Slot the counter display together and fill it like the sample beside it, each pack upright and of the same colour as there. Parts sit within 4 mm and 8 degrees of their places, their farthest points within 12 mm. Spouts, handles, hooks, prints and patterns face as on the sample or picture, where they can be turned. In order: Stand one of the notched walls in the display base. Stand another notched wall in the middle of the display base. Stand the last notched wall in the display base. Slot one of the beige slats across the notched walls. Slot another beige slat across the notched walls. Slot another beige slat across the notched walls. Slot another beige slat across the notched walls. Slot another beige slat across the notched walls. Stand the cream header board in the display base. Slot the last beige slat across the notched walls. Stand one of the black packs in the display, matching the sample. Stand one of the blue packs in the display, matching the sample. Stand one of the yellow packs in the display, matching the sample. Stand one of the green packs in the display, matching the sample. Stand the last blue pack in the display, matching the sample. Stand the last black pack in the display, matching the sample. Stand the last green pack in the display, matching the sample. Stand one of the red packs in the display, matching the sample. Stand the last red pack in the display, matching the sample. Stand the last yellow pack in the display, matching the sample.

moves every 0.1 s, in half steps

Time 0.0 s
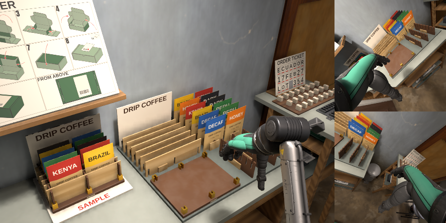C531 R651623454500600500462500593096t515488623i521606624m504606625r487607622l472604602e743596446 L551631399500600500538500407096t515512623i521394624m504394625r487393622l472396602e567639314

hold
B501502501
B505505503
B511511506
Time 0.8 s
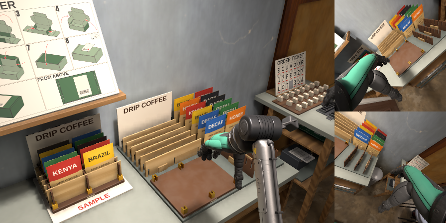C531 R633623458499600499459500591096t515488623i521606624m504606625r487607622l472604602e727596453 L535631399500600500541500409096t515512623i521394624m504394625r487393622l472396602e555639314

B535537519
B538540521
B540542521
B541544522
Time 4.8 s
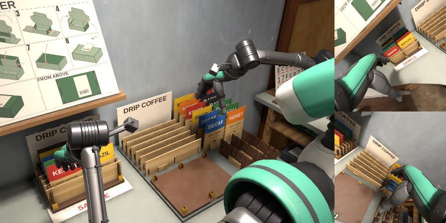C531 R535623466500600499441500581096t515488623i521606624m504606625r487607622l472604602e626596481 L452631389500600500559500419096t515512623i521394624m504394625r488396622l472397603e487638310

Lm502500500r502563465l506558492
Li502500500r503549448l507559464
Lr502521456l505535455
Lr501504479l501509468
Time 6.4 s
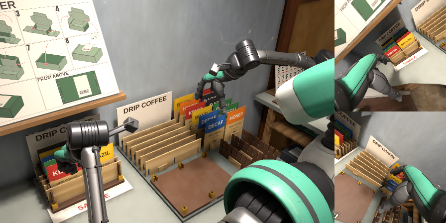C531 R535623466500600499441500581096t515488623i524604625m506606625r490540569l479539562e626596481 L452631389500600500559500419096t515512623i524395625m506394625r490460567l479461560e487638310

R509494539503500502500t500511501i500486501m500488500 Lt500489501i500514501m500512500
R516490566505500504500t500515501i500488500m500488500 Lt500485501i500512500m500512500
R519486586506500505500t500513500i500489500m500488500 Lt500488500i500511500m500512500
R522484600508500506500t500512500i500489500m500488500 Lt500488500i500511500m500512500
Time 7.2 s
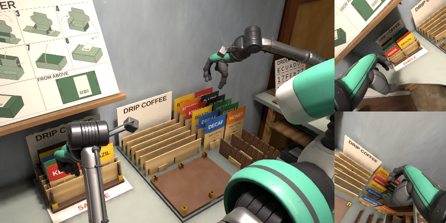C531 R541619497493599508441490580046t515517624i524576626m506579625r490540566l479540559e641600483 L452631389500600500559500419047t515484624i524424626m506421625r490460567l479461560e487639310

R514492559t500509500i500487500m500488500 Lt500491500i500513500m500512500
R508494533503500502500t500509500i500488500m500488500 Lt500490500m500512500
R503496512t500510500i500494500m500489500 Lt500490500i500506500m501508500
Rt500509500i500496500m500495500 Lt500491500i500504500m500505500
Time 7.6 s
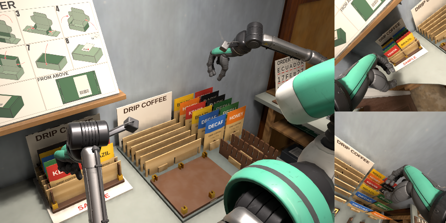C531 R544617508491599511442486580020t515527624i524561626m506564626r490540566l479540559e643601483 L452631389500600500559500419021t515473625i524438626m506436626r490460567l479461560e487639310

Rt500504500m500496500 Lt500496500m500503500
Rt500500499m500499500 Lt500500499m500501500
Rt500501500 Lt500495499i499503499m500504499r500500498l500500499
Rt500502500 Lt500498500i500500499m500501500r500500499
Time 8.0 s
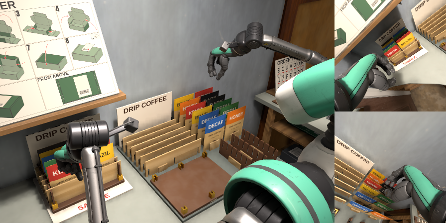C531 R544617508491599511442486580011t515533624i524559626m506559626r490540566l479540559e643601483 L452631389500600500559500419011t515467624i524441626m506440625r490460566l479461560e487638310

L502502504501502498500
L503506510502504497500r500500501
L506512519504508495500t500501500i500499501e499512512
L509516531507512493500e498520520
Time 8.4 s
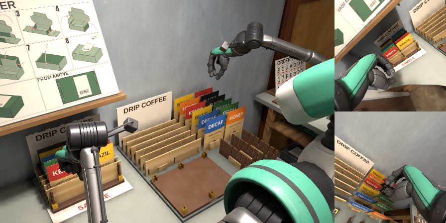C531 R544617508491599511442486580009t515535624i524559626m506559626r490540566l479540559e643601483 L452632391501600501557500418009t515465624i524441625m506441625r490460566l479461559e487639311

L515520543510516490500e497524525
L520524554511518488500e496526529
L529524566514522488500e495528538
L537524579515528486500e494530545
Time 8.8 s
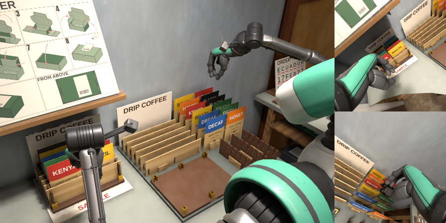C531 R544617508491599511442486580009t515535624i524559626m506559626r490540566l479540559e643601483 L456637400509599507547502412010t515466624i524440626m506441625r490460566l479461559e486644317

L549522590518532486500e493530554
L560516601519536487500e491528563
L573512610519538487500
L587502618521542488500
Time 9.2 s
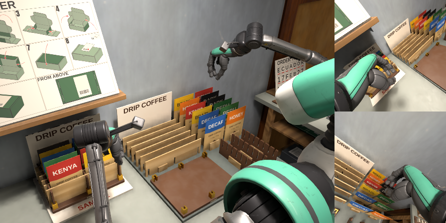C531 R544617508491599511442486580009t515535624i524559626m506559626r490540566l479540559e643601483 L469641423523596516522510403010t515466624i524440626m506441625r490460566l479461559e484649330

L601494620521544491500e493510589
L615486621520548492500e493500591
L629480616518548496500e493490594
L639478608518548499500e495484595
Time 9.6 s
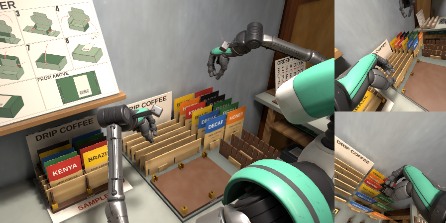C531 R544617508491599511442486580009t515535624i524559626m506559626r490540566l479540559e643601483 L489639444532593518495521402010t515466624i524440626m506441625r490460566l479461559e482650349

L646478598516548502500e498474595
L648480585514546505500e500466592
L649484571513544509500e504456587
L644490557511542513500e507452582
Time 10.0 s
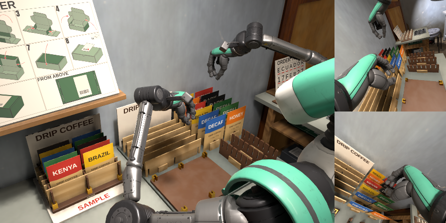C531 R544617508491599511442486580009t515535624i524559626m506559626r490540566l479540559e643601483 L523635465535593515459529414010t515466624i524440626m506441625r490460566l479461559e482643368

L635496546508538513500e510446574
L623506535505534516500e512444568
L607514526504530518500e514442559
L592520520504526518500e515446551
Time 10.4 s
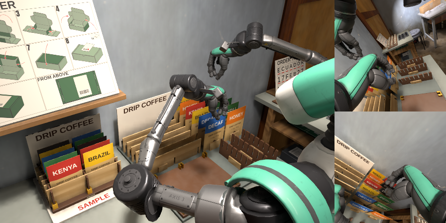C531 R544617508491599511442486580009t515535624i524559626m506559626r490540566l479540559e643601483 L545636472528595510437526427010t515466624i524440626m506441625r490460566l479461559e485631383

L575522515503522517500e517448542
L560522509503518517500e516452536
L547522507501514516500e514458528
L534520505502510514500e512466521
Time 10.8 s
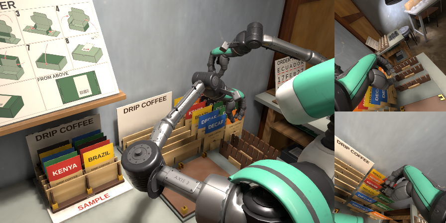C531 R544617508491599511442486580009t515535624i524559626m506559626r490540566l479540559e643601483 L560641475517598508424518438010t515466624i524440626m506441625r490460566l479461559e488621391

L524516505502508511500e509472514
L515512503500506507500e507482510
L507506500
hold
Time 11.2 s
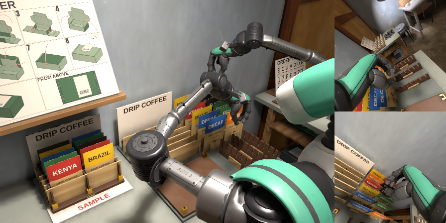C531 R544617508491599511442486580009t515535624i524559626m506559626r490540566l479540559e643601483 L564644476511599507420513442010t515466624i524440626m506441625r490460566l479461559e490617393

L500500500502500501500
L500498500
hold
hold
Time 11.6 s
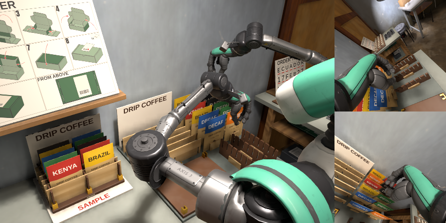C531 R544617508491599511442486580009t515535624i524559626m506559626r490540566l479540559e643601483 L564644476510599508419513442010t515466624i524440626m506441625r490460566l479461559e490617393

L498516499
L498536499
L498560499
L500572500
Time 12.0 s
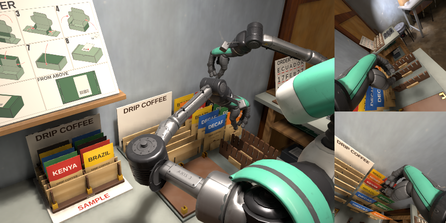C531 R544617508491599511442486580009t515535624i524559626m506559626r490540566l479540559e643601483 L564651475510599508419513442010t515466624i524440626m506441625r490460566l479461559e490620392

L498580499e497534490
L498576499500498500500e497530490
L498562499e499526492
L500542500e501520496
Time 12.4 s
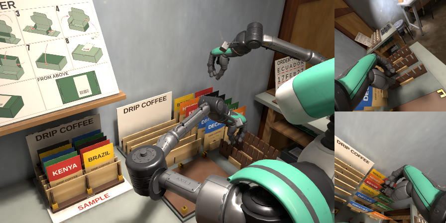C531 R544617508491599511442486580009t515535624i524559626m506559626r490540566l479540559e643601483 L564666475510599508420513442010t515466624i524440626m506441625r490460566l479461559e489627391

L500522500e501510498
hold
hold
hold
L505510496
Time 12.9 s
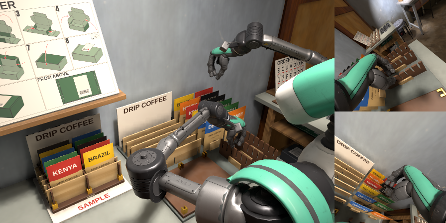C531 R544617508491599511442486580009t515535624i524559626m506559626r490540566l479540559e643601483 L564669475510599508420513442010t515466624i524440626m506441625r490460566l479461559e490628391

L509520494501502498500
L509526494
L507526497
L504524498
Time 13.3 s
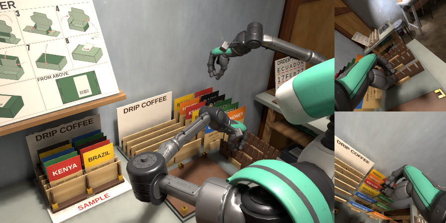C531 R544617508491599511442486580009t515535624i524559626m506559626r490540566l479540559e643601483 L565673475511599508419514442010t515466624i524440626m506441625r490460566l479461559e490631390

L501522498
L500512500
L500504500
hold
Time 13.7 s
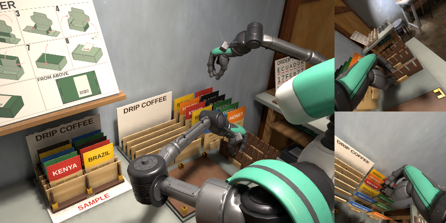C531 R544617508491599511442486580009t515535624i524559626m506559626r490540566l479540559e643601483 L565676474511599508419514442010t515466624i524440626m506441625r490460566l479461559e490632390

hold
Lt500495500i500506500m500505500
hold
Li500507499m500506499
Li500506499m500506499
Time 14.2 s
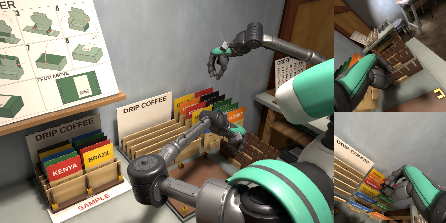C531 R544617508491599511442486580009t515535624i524559626m506559626r490540566l479540559e643601483 L565676474511599508419514442002t515463625i524446626m506445626r490460566l479461559e490632390

Lt501491497i499505498m500504498r500499499
Lt502481492i498509496m499507496r500500497l501499498
Lt503473488i497511495m499510494
Lt503475489i497512495r500500497l501499497
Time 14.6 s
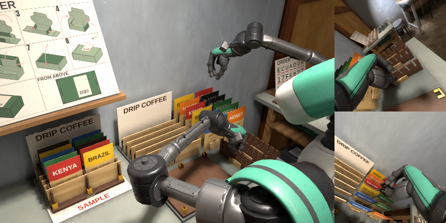C531 R544617508491599511442486580009t515535624i524559626m506559626r490540566l479540559e643601483 L565676474511599508419514442000t515461624i524447625m506446625r490460564l479460558e490632390

Li496513495m499511494r500500497
Lr500500497l500500498
Lr500500497l500500498
hold
L500490500m501511494r500499497l500499498
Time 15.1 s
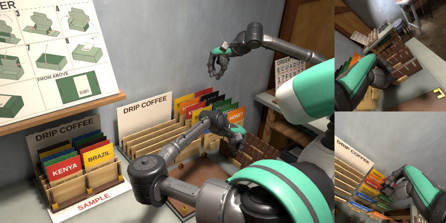C531 R544617508491599511442486580009t515535624i524559626m506559626r490540566l479540559e643601483 L565676474511599508419514442000t515461624i523447626m504446625r490460560l479460555e490632390

L500472500
L500454500
L498446499r500499498l500499498e495470504
L487448491
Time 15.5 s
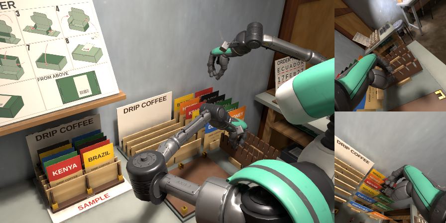C531 R544617508491599511442486580009t515535624i524559626m506559626r490540566l479540559e643601483 L565670475511599508420514442000t515461624i523447626m507446625r490459558l478459553e490629390

L466452475
L445466460r499499499
L426484449
L416500442e457502419
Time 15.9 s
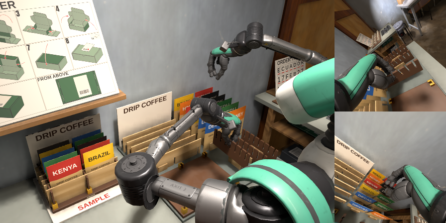C531 R544617508491599511442486580009t515535624i524559626m506559626r490540566l479540559e643601483 L557662469511599509420514442000t515461624i523447626m507446625r490458556l478458551e483626381

L413508437e461500415
L414508438
L413508439
L413506439
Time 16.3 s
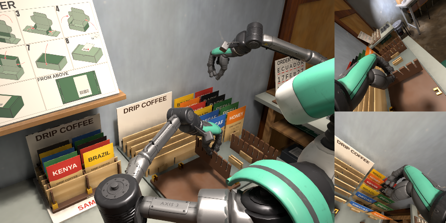C531 R544617508491599511442486580009t515535624i524559626m506559626r490540566l479540559e643601483 L537663455511599509420514442000t515461624i523447626m507446625r490458556l478458551e476627363

L413506439
L413506439e490490419
L413506439e494486419
L415506441e498488424
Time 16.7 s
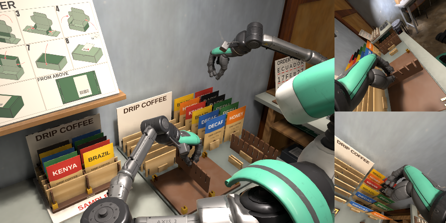C531 R544617508491599511442486580009t515535624i524559626m506559626r490540566l479540559e643601483 L519664443511599509420514442000t515461624i523447626m507446625r490458556l478458551e474625346

L418506443e502490432
L429506451
L447502461
L466502475
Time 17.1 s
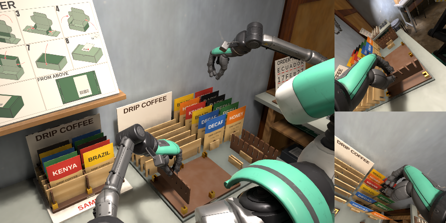C531 R543617508491599511442486580009t515535624i524559626m506559626r490540566l479540559e643601483 L506666434511599508420514442000t515461624i523447626m507446625r490458556l478458551e474624334

hold
hold
L502500501
hold
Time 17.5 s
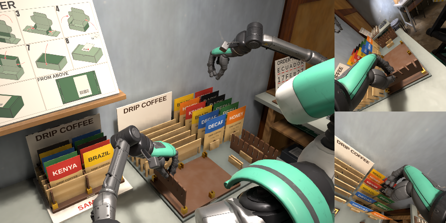C531 R544617508491599511442486580009t515535624i524559626m506559626r490540566l479540559e643601483 L503666431511599508420514442000t515461624i523447626m507446625r490458556l478458551e475623333

Lr500499499l501502502
hold
hold
Ll502502501
Ll502502501
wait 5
L500508503496498499500
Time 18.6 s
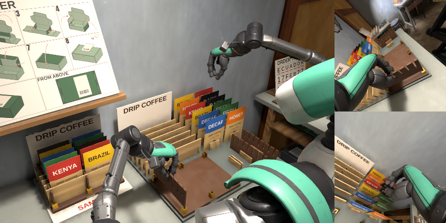C531 R544617508491599511442486580009t515535624i524559626m506559626r490540566l479540559e643601483 L503666431511599508420513442000t515461624i523447626m507446625r490457556l480462554e475623333

L501514506494498498500
L502512504494498498500
hold
L500504500
